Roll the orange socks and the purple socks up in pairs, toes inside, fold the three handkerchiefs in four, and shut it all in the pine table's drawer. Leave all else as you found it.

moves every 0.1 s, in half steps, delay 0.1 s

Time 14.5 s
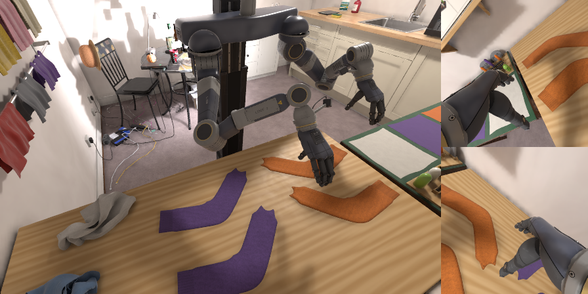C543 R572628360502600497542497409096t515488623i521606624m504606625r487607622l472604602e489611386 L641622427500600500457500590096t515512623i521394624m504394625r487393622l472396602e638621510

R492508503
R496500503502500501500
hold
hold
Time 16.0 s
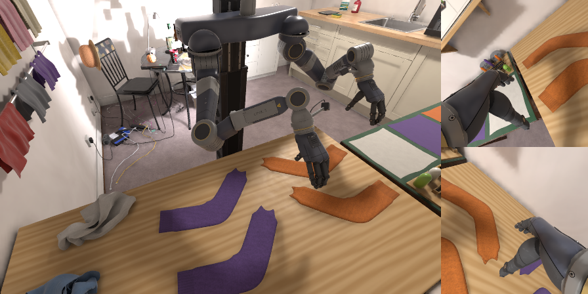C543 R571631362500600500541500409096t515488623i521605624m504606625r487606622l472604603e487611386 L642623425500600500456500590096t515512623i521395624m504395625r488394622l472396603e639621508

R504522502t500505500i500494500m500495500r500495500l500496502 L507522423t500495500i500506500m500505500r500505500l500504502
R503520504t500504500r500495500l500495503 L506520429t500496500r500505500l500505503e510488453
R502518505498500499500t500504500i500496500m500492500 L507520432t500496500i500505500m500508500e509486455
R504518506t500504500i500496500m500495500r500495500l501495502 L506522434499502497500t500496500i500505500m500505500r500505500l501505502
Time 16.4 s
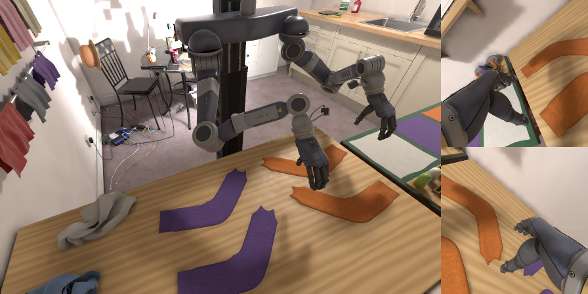C543 R572636362500600501541501409088t515495625i521597626m504600625r488599622l472599605e488614387 L644628407499600501457499590088t515505625i521402625m504400625r488401622l472401605e641619496

R503520504t500504500i500495500m500492500r500495500l501498501 L506522438t500496500i500505500m500508500r500505500l501502501
R504520502t500504500m500495500r500495500l500498501 L506522443t500496500i500505500m500505500r500505500l500502501
R503520504t500508500i500493500m500495500r500495500l500492502 L506522447t500492500i500505500m500505500r500505500l500507502
R503520504t500505500i500495500m500495500r500495500 L503522453498502499500t500495500i500505500m500505500r500505500l500508502
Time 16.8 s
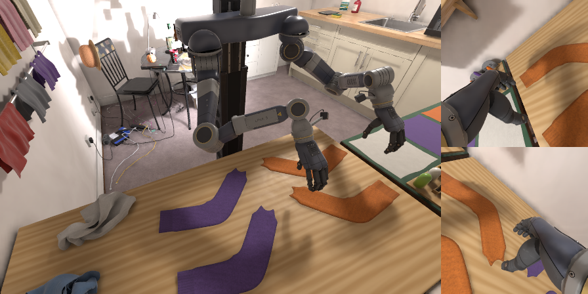C543 R573640362500600500541500409077t515500625i521592625m504592625r488593622l472595607e488616388 L645633393500600501458499591076t515500625i521408625m504408625r488407622l472405607e642617487

R501518503t500507500i500495500m500495500r500495500 L503524457t500493500i500505500m500505500r500505500l500506501
R501518503t500504500i500495500m500495500r500495500l500497500 L504524460i500505500m500505500r500505500l500504500
R501520503t500504500i500495500m500495500r500495500l500496500 L503524462i500505500m500505500r500505500l500504500e496494476
R503520504t500504500i500495500m500495500r500495500 L504526464t500496500i500505500m500505500r500505500e496494476
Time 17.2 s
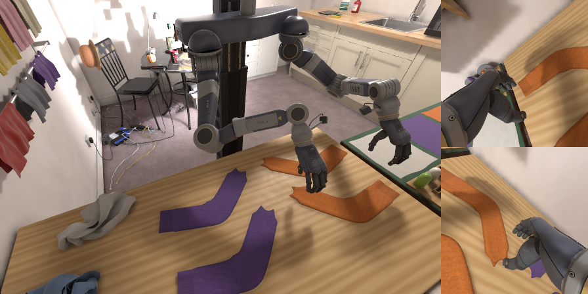C543 R574645363500600500541500409063t515508625i521586625m504586625r488587622l473586609e488618390 L647639383500600501459499591063t515492625i521414625m504414625r488413622l472414609e640617480

R503518504i500495500m500495500r500495500l500496500 L503526466i500505500m500505500r500505500l500503500e494498477
R501518503t500504500i500496500m500496500r500495500l500498500 L503526468t500496500i500504500m500504500r500505500e492500476
R501518503t500504500i500495500m500495500r500495500l500497500 L504526470t500496500i500505500m500505500r500505500l500504500e491498478
R501518503t500504500 L503528472t500496500
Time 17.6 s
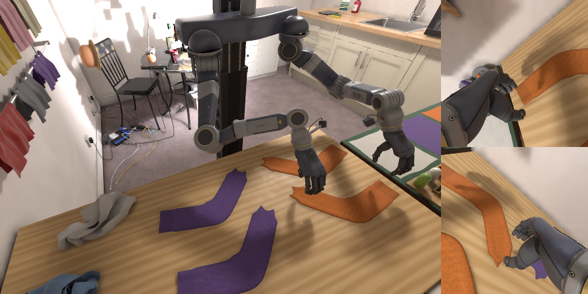C543 R575649363500600500541500409053t515512625i521580625m504580625r488580622l473581609e488620391 L648645375500600500459500591053t515489625i521420625m504420625r488419622l473418609e639616474

R501518503t500504500i500496500m500496500r500496500l500496500 L502528474t500496500i500504500m500504500r500504500l500504500
R501520503t500504500e500502500 L503528477t500496500
R501520503t500504500i500496500m500496500r500496500l500496500 L503528481t500496500i500504500m500504500r500504500l500504500
R499518502t500505500 L501530485t500495500
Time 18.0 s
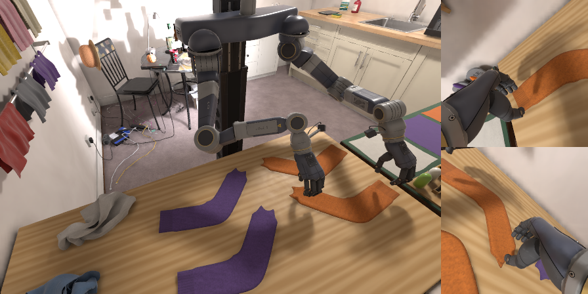C543 R575654363500600500541500409044t515516625i521575625m504575625r488576622l473577609e487621392 L649652369500600500459500591044t515484625i521425625m504425625r488424622l472423609e637616470

R499516502t500508499i500496500 L499528488t500494499i500503500
R499510502t501516497i500492498m500496499 L501516494t501485497i500508499m500504499
Rt499500500i500501500m499500500 Lt500499500i501500500m499500500
Rt499496501i500503500m500501500 Lt499503501i500498500m500499500
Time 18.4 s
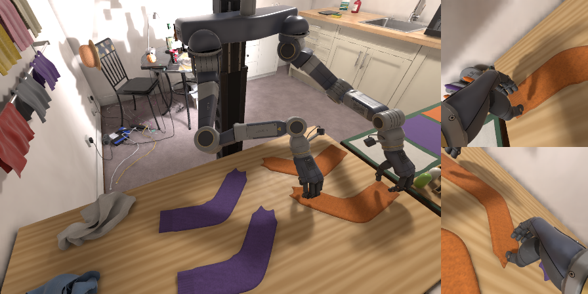C543 R576657363500600500541500409030t516526624i521570625m504572625r488573622l472575609e487622393 L649657366500600501459500591032t516476624i521430625m504428625r488427622l472425609e635617468

hold
hold
Lt500501500
L496498503
L496496503
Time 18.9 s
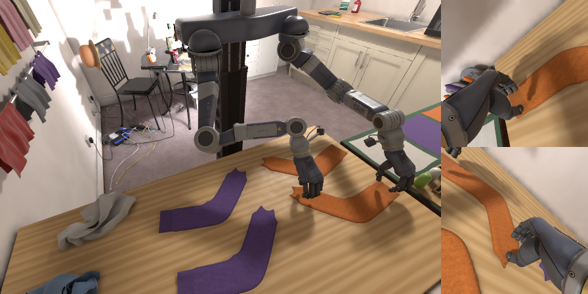C543 R576657364500600500541500409035t515522625i521572625m504573625r488573622l472575609e487622393 L649657366500600500459500591036t515478625i521428625m504427625r488427622l472425609e635617468

hold
hold
hold
R499508502 L497510501498500499500
R498520504498500499500 L496520503496500498500
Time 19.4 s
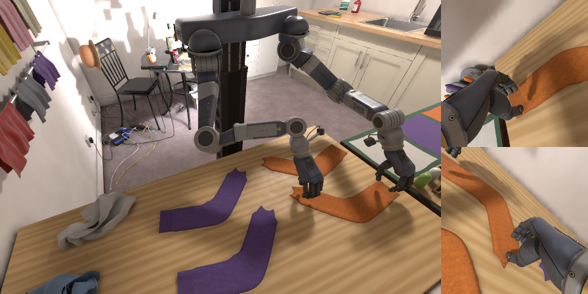C543 R576657363500600500541500409035t515522625i521572625m504573625r488573622l472575609e487622393 L649657366500600500459500591036t515479625i521428625m504427625r488427622l472425609e635617468

R496522503496500498500 L498522504
R497518501496500498500 L499516502496500498500
R497514501 L497512501
R499512502 L497510501
